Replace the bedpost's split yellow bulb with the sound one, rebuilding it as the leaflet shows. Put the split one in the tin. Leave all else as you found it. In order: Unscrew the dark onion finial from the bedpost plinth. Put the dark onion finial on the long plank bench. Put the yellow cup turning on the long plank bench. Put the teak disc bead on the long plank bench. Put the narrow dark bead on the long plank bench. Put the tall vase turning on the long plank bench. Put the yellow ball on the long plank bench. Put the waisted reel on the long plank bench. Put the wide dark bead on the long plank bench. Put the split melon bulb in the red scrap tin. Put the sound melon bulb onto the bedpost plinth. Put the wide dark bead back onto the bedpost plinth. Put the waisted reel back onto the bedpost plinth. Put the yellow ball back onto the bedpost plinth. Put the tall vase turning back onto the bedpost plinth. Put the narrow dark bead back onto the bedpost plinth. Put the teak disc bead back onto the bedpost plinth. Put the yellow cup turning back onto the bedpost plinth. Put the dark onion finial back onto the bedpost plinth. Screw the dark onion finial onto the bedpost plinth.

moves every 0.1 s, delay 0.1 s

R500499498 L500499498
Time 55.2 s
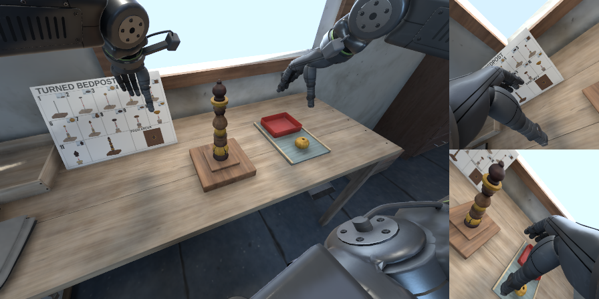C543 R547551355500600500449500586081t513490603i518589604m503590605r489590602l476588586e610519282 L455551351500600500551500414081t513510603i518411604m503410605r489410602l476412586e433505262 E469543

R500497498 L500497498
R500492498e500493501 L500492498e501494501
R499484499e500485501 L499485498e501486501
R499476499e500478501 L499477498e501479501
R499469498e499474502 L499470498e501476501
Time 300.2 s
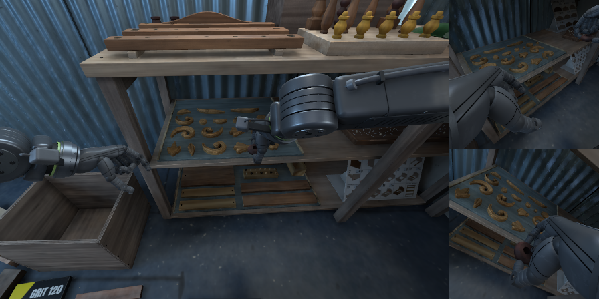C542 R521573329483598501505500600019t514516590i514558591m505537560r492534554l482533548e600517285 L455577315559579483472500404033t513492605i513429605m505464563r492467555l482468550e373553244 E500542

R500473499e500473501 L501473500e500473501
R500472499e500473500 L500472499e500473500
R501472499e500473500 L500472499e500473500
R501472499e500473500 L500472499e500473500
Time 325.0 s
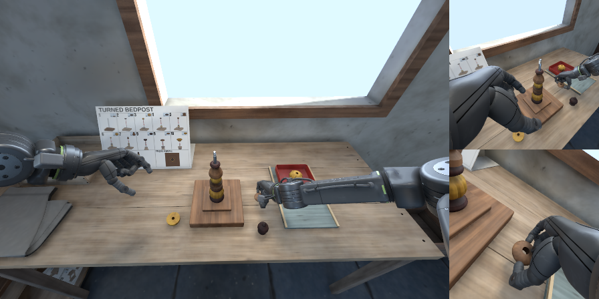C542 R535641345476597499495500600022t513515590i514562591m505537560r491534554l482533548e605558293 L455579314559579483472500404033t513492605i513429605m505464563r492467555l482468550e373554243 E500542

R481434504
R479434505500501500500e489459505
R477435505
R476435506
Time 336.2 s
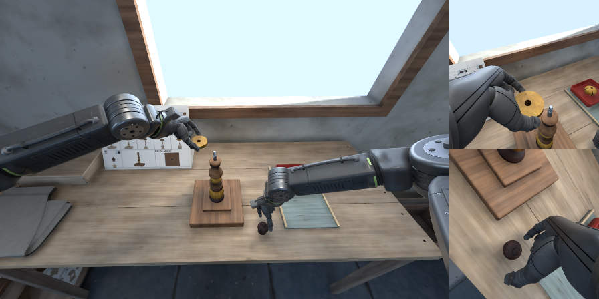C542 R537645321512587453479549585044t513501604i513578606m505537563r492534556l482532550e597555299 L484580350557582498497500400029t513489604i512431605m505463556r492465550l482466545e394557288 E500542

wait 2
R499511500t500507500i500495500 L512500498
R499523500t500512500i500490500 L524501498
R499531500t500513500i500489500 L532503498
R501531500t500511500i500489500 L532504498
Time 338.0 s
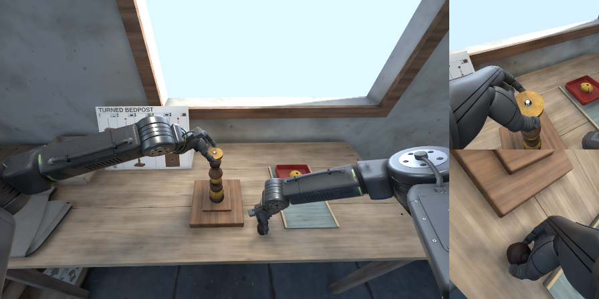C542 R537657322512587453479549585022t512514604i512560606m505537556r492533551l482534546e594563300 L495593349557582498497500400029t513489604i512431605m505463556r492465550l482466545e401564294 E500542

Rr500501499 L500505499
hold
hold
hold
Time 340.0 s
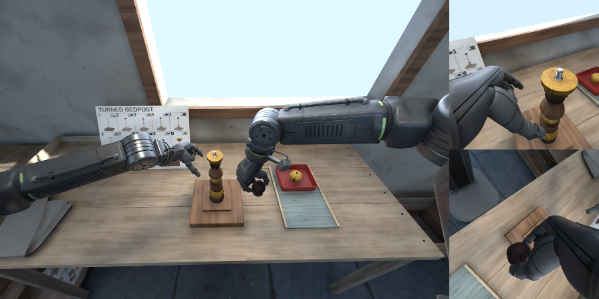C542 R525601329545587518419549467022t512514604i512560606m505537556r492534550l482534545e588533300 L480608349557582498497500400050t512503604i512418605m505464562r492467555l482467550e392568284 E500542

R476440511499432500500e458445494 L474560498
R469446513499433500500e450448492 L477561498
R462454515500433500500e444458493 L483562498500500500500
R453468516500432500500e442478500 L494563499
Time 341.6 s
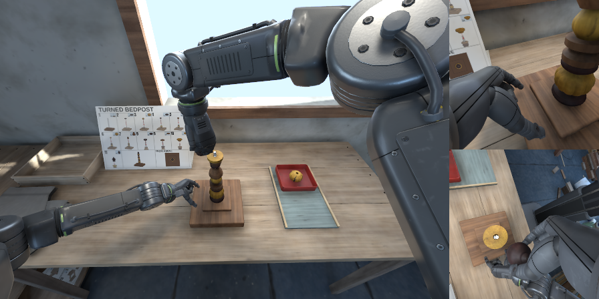C542 R487579343474588541548548427022t512514604i512560606m505537556r492534550l482534545e542513298 L476648349557582498497500400050t512503604i512418605m505464562r492466555l482467550e396586280 E500542

hold
hold
hold
R503500499t499507499i502493498m500500499r500501499
L502499499
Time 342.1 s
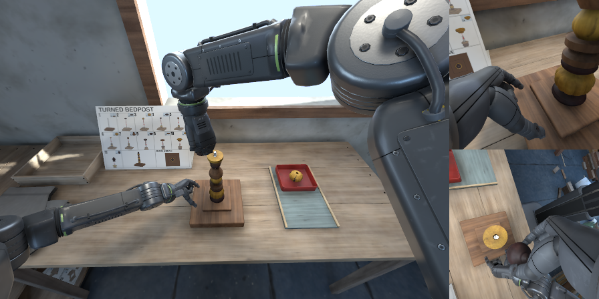C542 R488579343474587541548548427022t511514604i513560606m505537556r492535550l482534545e543512298 L476648349557582498497500400050t512503604i512418605m505464562r492466555l482467550e396586280 E500542

hold
hold
hold
hold
R510500504t502507499 L500504499t500502500i500498500
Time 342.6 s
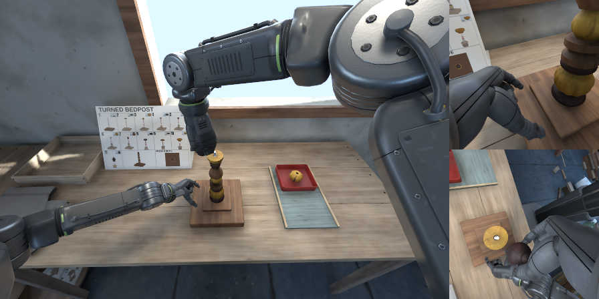C542 R488579343474588541548548427021t511514604i513560605m505537555r492535549l482534545e543512298 L476648349557582498497500400050t512503604i512418605m505464562r492466555l482467550e397587280 E500542

R519501510 L500509499
R525503513 L501512500
R524506513 L501512500
R517507509 L501509500
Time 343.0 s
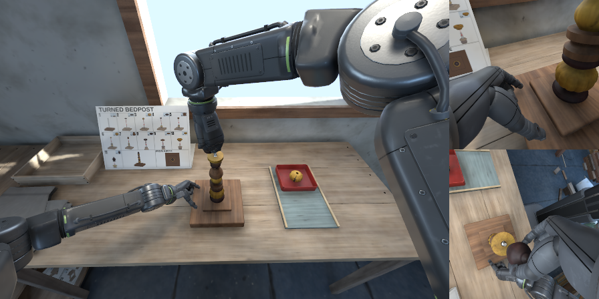C542 R495580347474588541548548427022t512514604i513560605m505537555r492535549l482534545e547514299 L476652350557582498497500400053t512505604i512416605m505464562r492466555l482467550e397588280 E500542

R509507504 L501507499
R504507500
R502507499
R501507499
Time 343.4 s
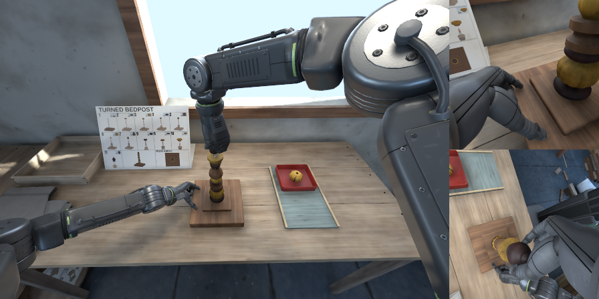C542 R496583348474588541548548427022t512514604i513560605m505537555r492535549l482534545e549515300 L476653350558582498497500400053t514505604i512416605m505464562r492466555l482467550e398589281 E500542

R501506500 Li500501500
R501504499
Rt502507499i500494499 Lt498500500
Lt498499500
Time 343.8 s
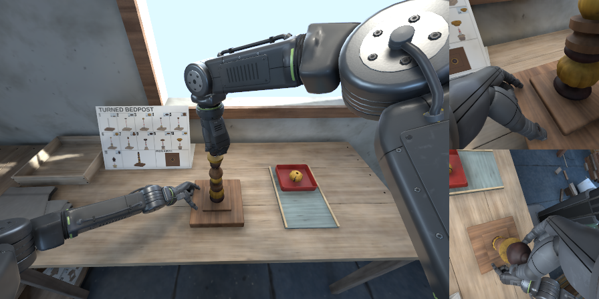C542 R496585348474588541548548427022t512514604i513560605m505537555r492535549l482534545e549516301 L476653350558582498497500400054t514506604i513416605m505464562r492466555l482467550e398589281 E500542

Lt497499500
hold
hold
R501502499t500513498i501489498
R501504499t501518496i502484496l500501499
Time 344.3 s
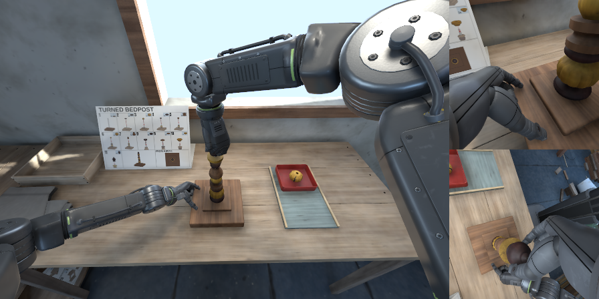C542 R496585348474587541548548427021t513515604i513561605m505537555r492535549l482534545e549516301 L476653350558582498497500400054t514506604i513416605m505464562r492466555l482467550e398589281 E500542

R501506499t501519496i502483496m500501499r500501499l500501498 Lt496499500i500502500
R501505499500502500500m500501498r500501498e502508504
R501503498500513500500e502509505
R500501498500528500500t500517497 Lt496498501
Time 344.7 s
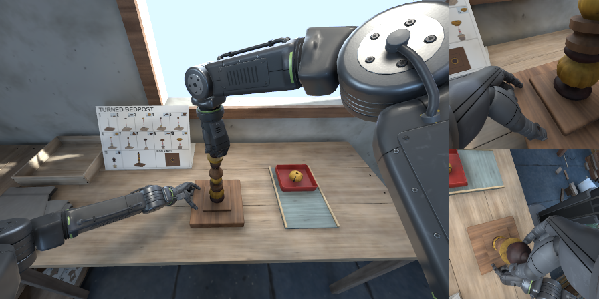C542 R496586348474587541547548426021t513515604i513560605m505538554r492536548l482535544e549518302 L476653350558582498497500400054t514506604i513416605m505464562r492466555l482467550e398589281 E500542

R498501498500548500500 Li500502501
R496500498500563500500
R495500499500573501500t504518497m500500499l500500499e495509505 Lt495498500
R494501501500576501500e499512506 Li499502501
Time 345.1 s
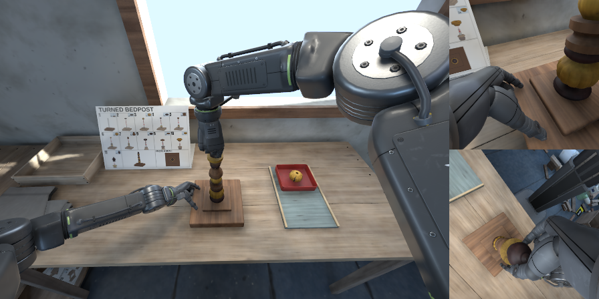C542 R496586348500587549502549413021t510515604i513560605m505538553r492536547l482535543e548519303 L476653350558582498497500400053t513505605i513416605m505464562r492466555l482467550e398589281 E500542

R495501502500577501500e501512506
R496500503500578501500e500509505
R497501504500578500500e502509504 Lt497499500i500501500
R498501505500578500500e504506502 Lt499494501i500505501m500500499r500500499l500500499
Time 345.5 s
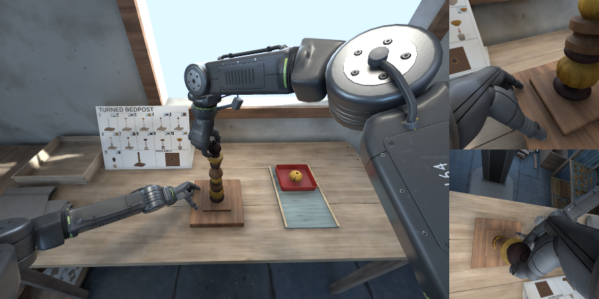C542 R495586349537587532434549443021t511515605i513560605m506538553r492536547l481535542e548522304 L476653350558582498497500400053t513505605i512417606m505464562r492466555l482467550e398589281 E500542

R500501506500578501500e506505503 Lm500500497r500500498l500500498
R501500506501578501500e507501501 Lt500493501r500500497
R503500506501578501500e508500501 Lt499494501i500505501m500500497l500500498
R504501505501578500500e508498500 Lm500500497r500500498l500500498
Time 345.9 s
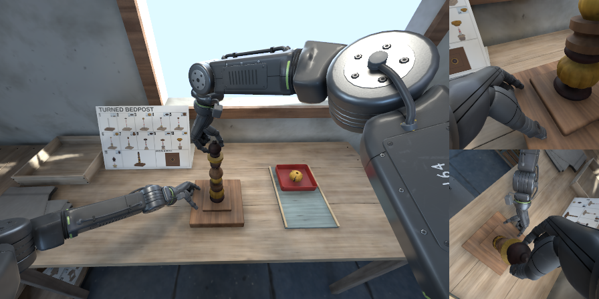C542 R495586349547587486416549525021t511515605i513559605m506538553r492536547l481535542e550522304 L476653350558582498497500400050t514503605i513418606m505464559r492467552l482467548e398589281 E500542

R505501504501578500500e508496499
R506500503501578500500e508495498 Lt498497500i499503500m500500498r500499499l500499499
R507500502501578500500e506493497 Li499502500l500499499
R507500501501578500500e504492496 Lt498498500
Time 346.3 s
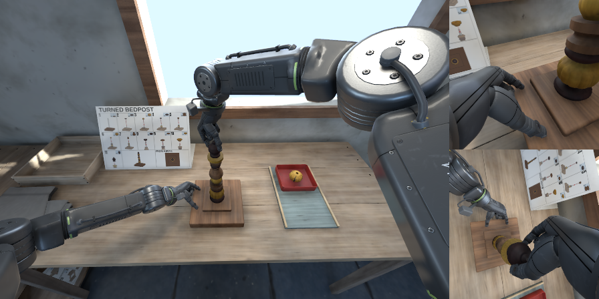C542 R496586350519587455467549580021t511515605i513559605m506538553r492536547l481535542e552521304 L476653350558582498497500400049t514503605i513419606m505463557r492466551l482466546e398589281 E500542

R508501499501578500500t505518496e500488494 Lt498499500i499501500m500500501
R507501498501579500500e500490494 Li499500500m500500502r499500501l500500501
R507501497501579500500 Lt498500500
R506500495501578500500 Li499499500m500500502r500500502l500501502
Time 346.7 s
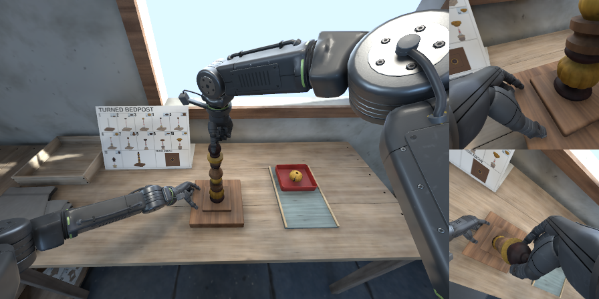C542 R496587350482587455533549581021t512515604i513559605m506538553r492536547l481535542e553517302 L476653350558582498497500400049t514503605i513419606m505464558r492466551l482466546e398589281 E500542

R505501495500578499500
R504501494500578499500e490494496 Lm500500502
R502501493500578499500e487495496 Lt499501500r500500501
R501500493500574499500e491500499 Ll501500501
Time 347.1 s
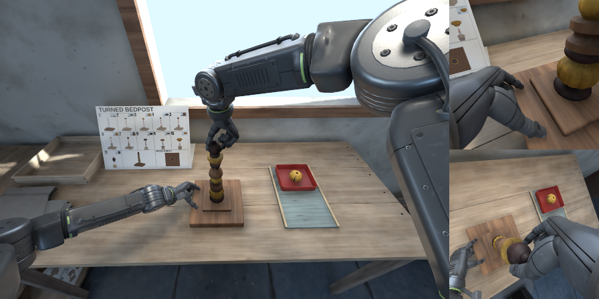C542 R497587349452587491586549516021t512515604i513559605m506538553r492536547l481535542e550514300 L476653350558582498497500400050t514503605i513418606m505464560r492466553l482467548e398589281 E500542

R501500495500554499500e494502500
Lt498497500i500503500
Lt498496501i500505501m500500498r500500499l500499499
R501501499 Lt498495501r500500498l500500498
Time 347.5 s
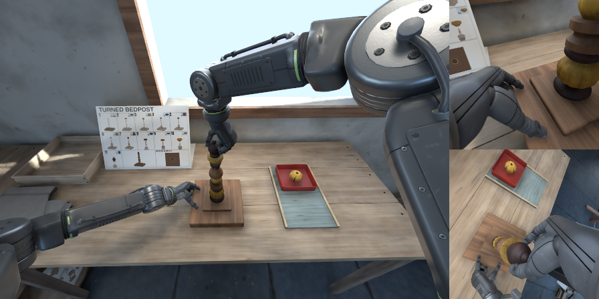C542 R497586349454588514584548476021t512515604i513560605m506538553r492536547l481535542e549514300 L476653350558582498497500400050t515503605i513418606m505464560r492466553l482467548e398589281 E500542

R501501499500501500500 Lt498497501i499503501m500500498l500500498
Lt498498500
Lt498496500i499504500m500500499r500499499l500499499
Lm500500498r500499498
